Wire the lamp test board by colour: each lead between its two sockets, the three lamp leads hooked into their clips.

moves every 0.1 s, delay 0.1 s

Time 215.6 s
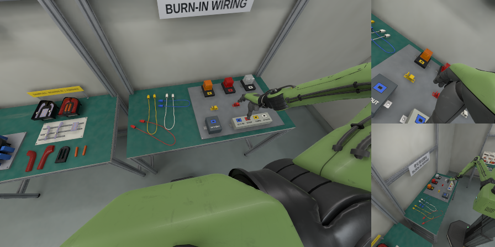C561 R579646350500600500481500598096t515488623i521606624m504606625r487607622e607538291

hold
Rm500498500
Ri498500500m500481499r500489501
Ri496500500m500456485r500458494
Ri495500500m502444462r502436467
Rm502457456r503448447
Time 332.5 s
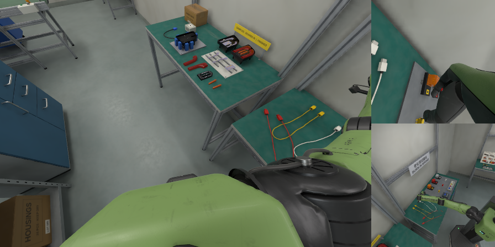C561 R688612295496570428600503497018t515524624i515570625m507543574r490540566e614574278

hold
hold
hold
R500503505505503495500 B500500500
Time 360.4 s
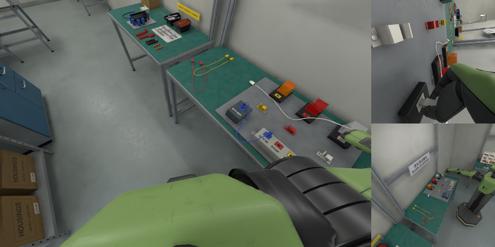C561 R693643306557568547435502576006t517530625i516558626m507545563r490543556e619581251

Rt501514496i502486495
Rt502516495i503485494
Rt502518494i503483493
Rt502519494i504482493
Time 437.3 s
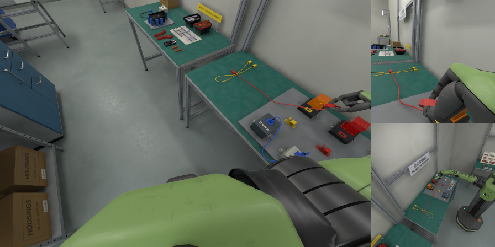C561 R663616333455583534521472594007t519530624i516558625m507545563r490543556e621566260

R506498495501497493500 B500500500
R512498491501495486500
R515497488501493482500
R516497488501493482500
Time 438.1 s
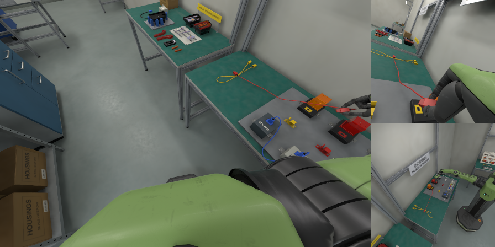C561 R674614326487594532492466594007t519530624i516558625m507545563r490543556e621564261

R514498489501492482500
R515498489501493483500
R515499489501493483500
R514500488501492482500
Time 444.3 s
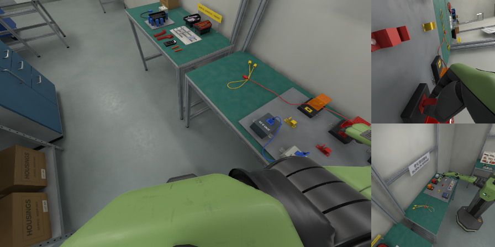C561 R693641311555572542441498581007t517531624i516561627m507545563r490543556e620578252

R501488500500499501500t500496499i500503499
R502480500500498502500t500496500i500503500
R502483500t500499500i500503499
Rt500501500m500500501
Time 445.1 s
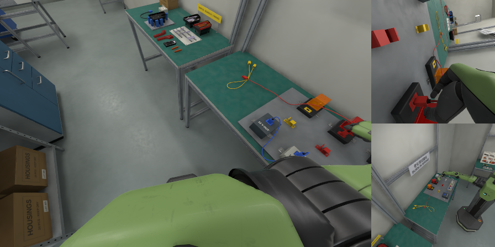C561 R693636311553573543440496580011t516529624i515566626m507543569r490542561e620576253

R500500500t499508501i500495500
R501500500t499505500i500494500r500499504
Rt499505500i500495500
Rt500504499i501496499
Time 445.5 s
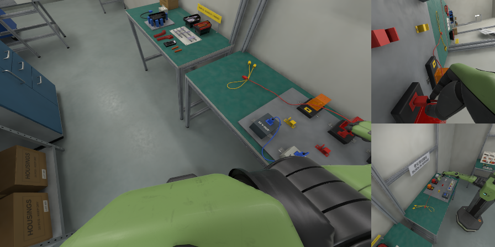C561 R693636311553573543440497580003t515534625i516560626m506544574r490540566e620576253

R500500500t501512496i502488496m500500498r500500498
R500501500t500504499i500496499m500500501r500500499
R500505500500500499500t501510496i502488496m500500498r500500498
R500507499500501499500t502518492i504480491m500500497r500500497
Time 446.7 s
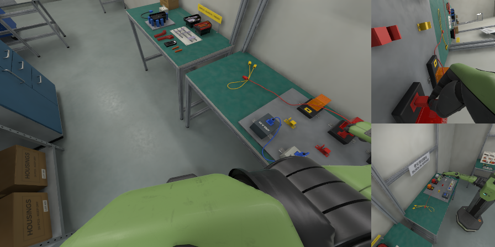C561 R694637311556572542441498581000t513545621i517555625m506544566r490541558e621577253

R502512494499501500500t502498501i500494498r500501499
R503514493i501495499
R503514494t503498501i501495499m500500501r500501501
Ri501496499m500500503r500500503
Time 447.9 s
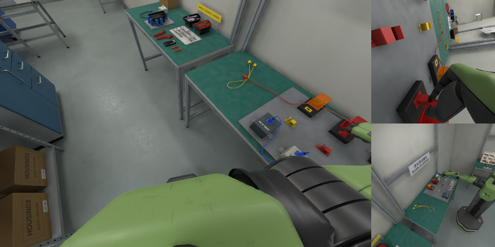C561 R693636309552574543439496579014t515527624i515567625m506545572r490540565e620576253

R486481489501491507500i500504500
R485478487501490508500i500500501m500500502
R484475486502490509500i500499500
R483469486502490510500i500499500m500499501
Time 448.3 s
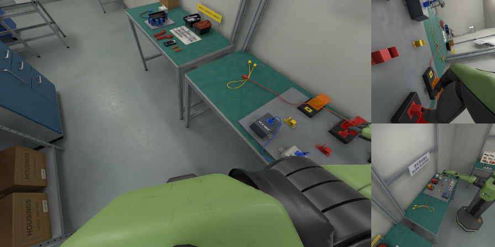C561 R687628305538578551430488571019t515524624i515571626m506544573r490540566e620574254

R484466487502491509500
R489476492501494505500
hold
hold
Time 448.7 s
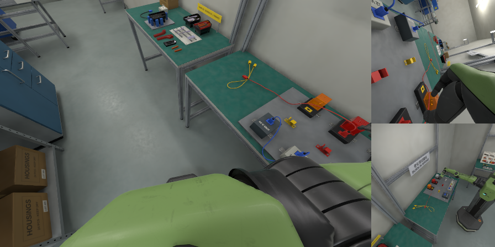C561 R682619301527579555426481564018t515523624i515570626m506543574r490540566e621572256

R500501500
hold
hold
R500499500
R500495500e500494500
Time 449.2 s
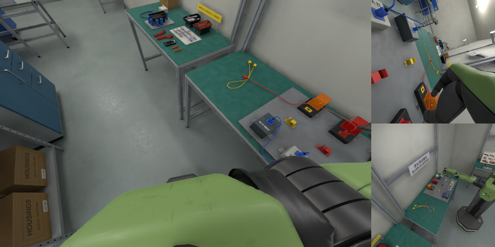C561 R682619301527579555426481564018t515523624i515570626m506543574r490540566e621572256

R500489500e500488500
R499483500e500482500
R499479500e500479500
R499474500e500476501
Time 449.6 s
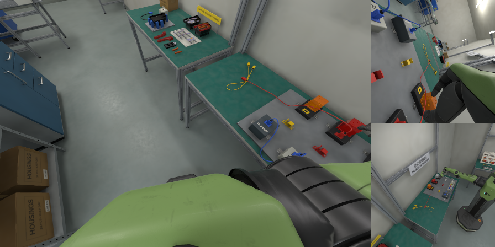C561 R682619301527579555426481564018t515523624i515570626m506543574r490540566e621572256

R499470500e500475502
R499472500e500475501
R499475500e500476500
R499477500e500477500
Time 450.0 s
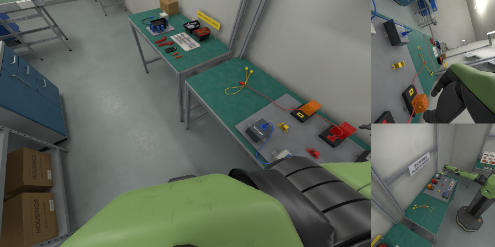C561 R682618301526579555426481564018t515523624i515570626m506543574r490540566e621572256

R499476500e500476500
R499476500e500476500
R499476500e500477500
R499475500e500476500
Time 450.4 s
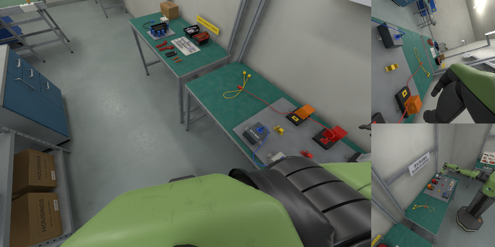C561 R682618301526579555426481564018t515523624i515570626m506543574r490540566e621572256

R499476500e500477500
R499475500e500476500
R499476500e500476500
R499476500e500477500
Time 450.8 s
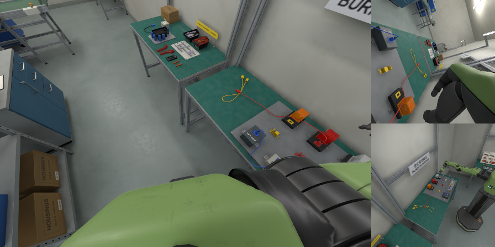C561 R682618301526579555425481564018t515523624i515570626m506543574r490540566e621572256

R499477500e500477500
R499476500e500476500
R499476500e500477500
R500480500e500478499
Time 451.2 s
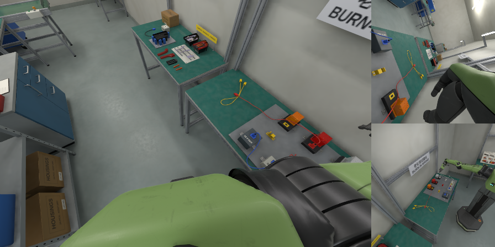C561 R682618301526579555425481564018t515523624i515570626m506543574r490540566e621572256

R500486499e500483499
R499492499e500491499
hold
hold
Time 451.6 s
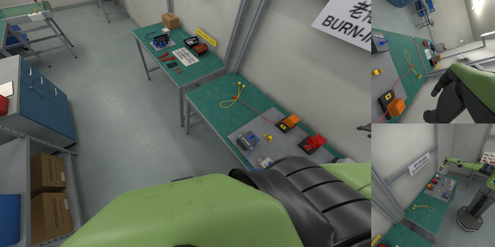C561 R682620301527579555426481564018t515523624i515570626m506543574r490540566e621573255

hold
hold
hold
R500499500 B502500500
B508500501
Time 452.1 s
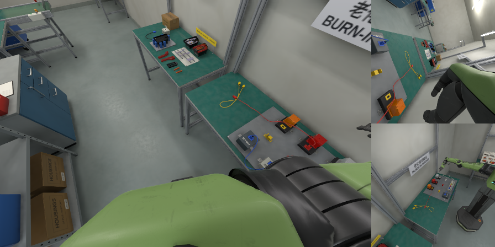C561 R682619301527579555426481564018t515523624i515570626m506543574r490540566e621573256

B518500503
B530500505
B540500507
B549500509
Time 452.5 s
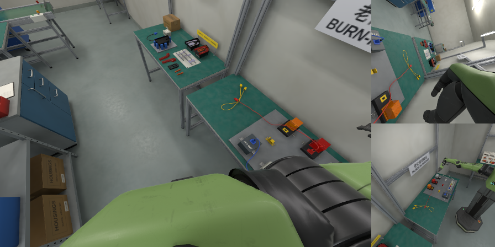C561 R682619302527579555426481564018t515523624i515570626m506543574r490540566e620573256

B556501510
B563501511
B567501510
B571501510
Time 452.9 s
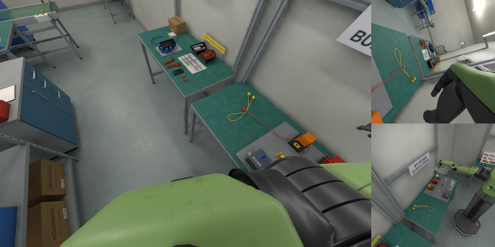C561 R682619301527579555426481564018t515523624i515570626m506543574r490540566e621573256

B572501511
B572501511
B570501510
B567500510
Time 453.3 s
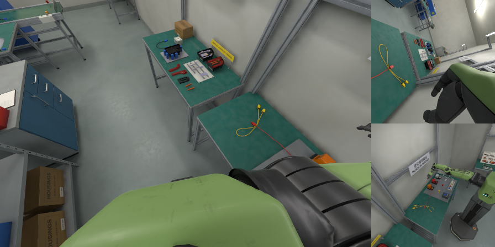C561 R682619301527579555426481564018t515523624i515570626m506543574r490540566e621573255

B562500509
B555500509
B547500510
B537500507
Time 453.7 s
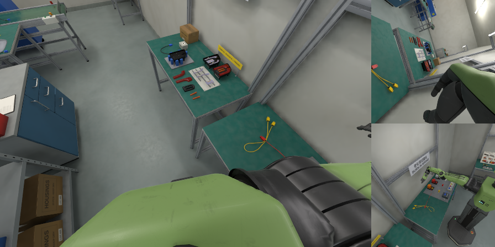C561 R682619301527580554426481564018t515523624i515570626m506543574r490540566e621572254

B528500505
B517500503
hold
hold
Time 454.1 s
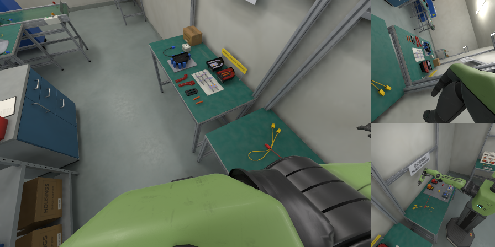C561 R682619301527580554426481564018t515523624i515570626m506543574r490540566e621572254

hold
hold
hold
hold
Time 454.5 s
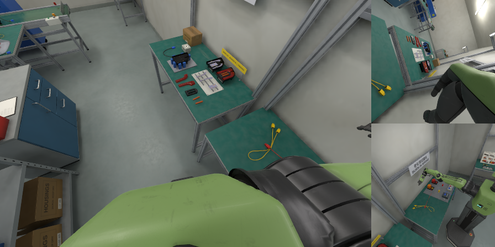C561 R682619301527579555426481564018t515523624i515570626m506543574r490540566e621573256

hold
hold
R499501499500501501500
R496510500499504506500
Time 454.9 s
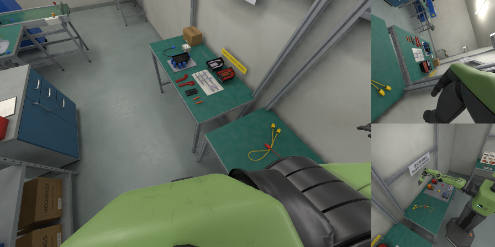C561 R682619301527579555426480564018t515523624i515570626m506543574r490540566e621573256

R492521500498508512500
R489527499498510516500
R489528498498511517500
R489527499498511516500
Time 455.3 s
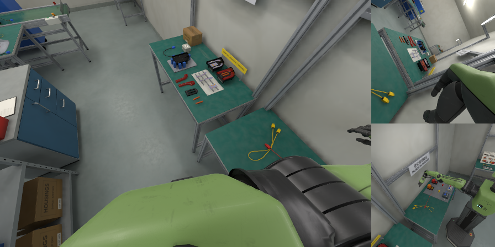C561 R678629301517585550440469574018t515523624i515570626m506543574r490540566e620577253

R488527499498511516500
R488527499498511516500
R488526499498511516500
R487526499498510516500
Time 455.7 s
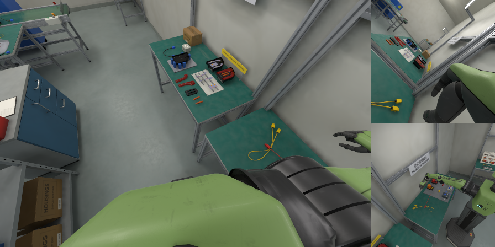C561 R673641300504589545460460583018t515523624i515570626m506543574r490540566e618583250

R487526499497510516500
R487526499497511516500
R487526499497511516500
R487526499498511515500
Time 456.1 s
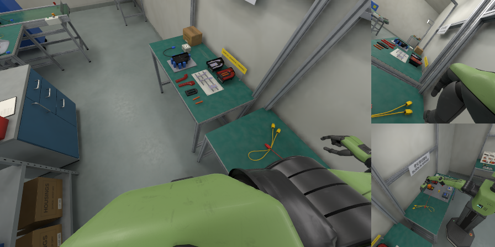C561 R667652300490590542483457589018t515523624i515570626m506543574r490540566e616589248

R486526499498511515500
R486525499497511515500
R486525500497511516500
R486525499497512516500
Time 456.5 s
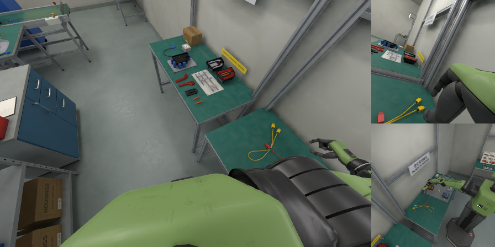C561 R661662299477588542507459591018t515523624i515570626m506543574r490540566e614594245

R485525499498512515500
R486524499497511515500
R485524499497512515500
R486523498497512515500
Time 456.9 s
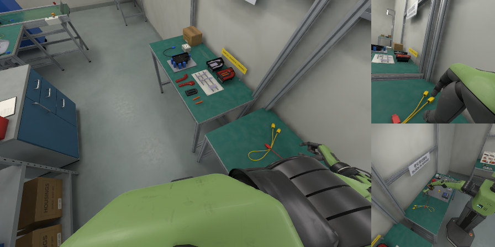C561 R655672299465583543531467589018t515523624i515570626m506543574r490540566e610600243

R485524498497512515500
R485523499497512515500
R485523500497512514500
R487522501497512514500
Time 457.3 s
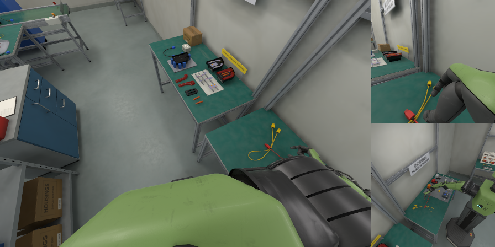C561 R648681299456577547551479583018t515523624i515570626m506543574r490540566e607605241

R488522500497513514500
R490520500497513513500
R492518500497512512500
R495515500496511509500
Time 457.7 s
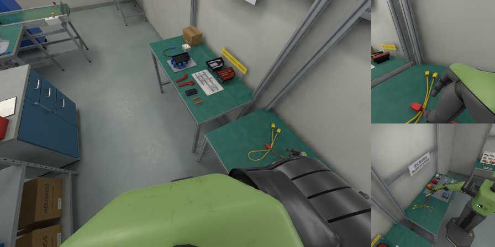C561 R644689299451570552568494573018t515523624i515570626m506543574r490540566e603610240

R497514500496510507500
R499512499497508505500
R499510500498507503500
R500506500499504502500
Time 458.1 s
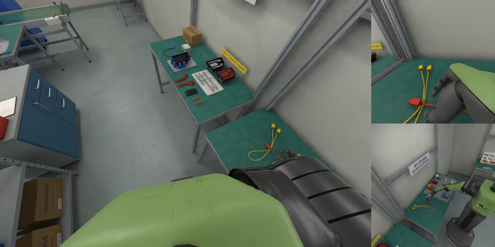C561 R643695299452568555577503564018t515523624i515570626m506543574r490540566e601612239

hold
hold
R500500500
R499501502500500499500
R495505515501500496500
